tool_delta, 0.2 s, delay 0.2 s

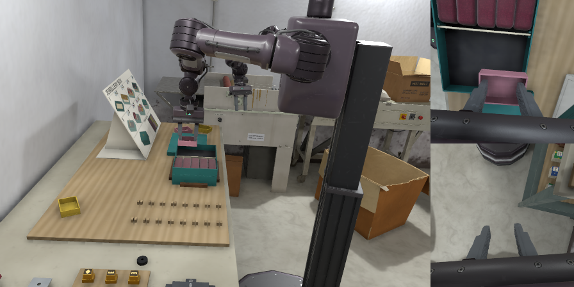R 169 521 1759, 9 96 -28, -95 0 -32, 38. L -73 485 1195, 0 100 0, -100 0 -2, 45. Base. Camera 592, 2 38 92, 100 -6 0

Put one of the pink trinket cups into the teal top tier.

R501500499 L501500504500499500503 B500500500
